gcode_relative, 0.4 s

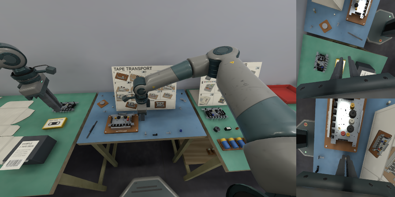R 508 4 15, 0 0 -100, 100 -1 0, 6. L 497 432 171, 0 0 -100, -92 -40 0, 20. Base. Camera 137 -4 558, 71 -5 -70, -7 -100 0

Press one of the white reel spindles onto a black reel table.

T1 G91 G1 X-0.2 Y0.9 Z22.3 A0.0 B0.0 C0.0 S0.3
